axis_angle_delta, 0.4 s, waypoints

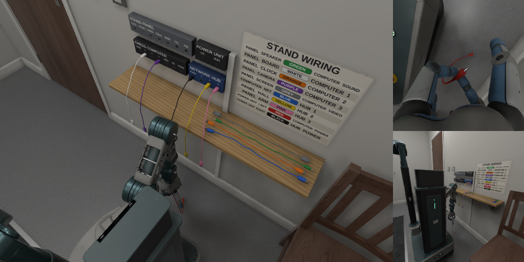R 68 -359 318, 0 0 -100, -34 -94 0, 6, tips 0 -15 153, 97 0 156, 0 10 152, -97 0 156. Base. Camera -399 66 1693, 35 -50 -80, -82 -58 0

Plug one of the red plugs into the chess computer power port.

position: 0.0 -0.1 4.0; gripper: 0.0; thumb: 0.0 1.6 -1.0; index: 0.0 0.0 0.0; middle: 0.0 -2.1 -1.4; ring: -0.1 0.0 0.0
base: 0.0 0.0 0.0
